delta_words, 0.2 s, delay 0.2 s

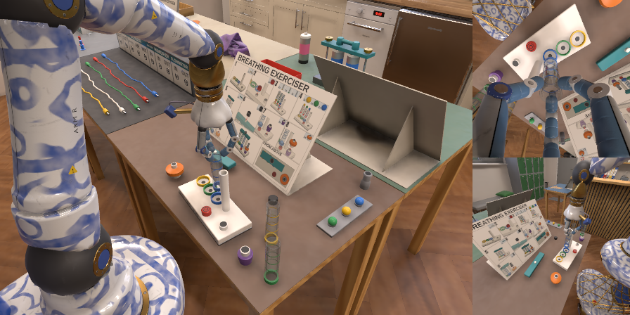R -68 475 636, 0 100 0, 50 0 87, 24, tips 0 -20 146, 16 10 146, -17 11 146. Base. Camera 658, -2 61 79, 100 3 0

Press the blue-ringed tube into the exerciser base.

R left 3 down 10 near 3 ccw 2 close 15t500514493i481489489m518490490
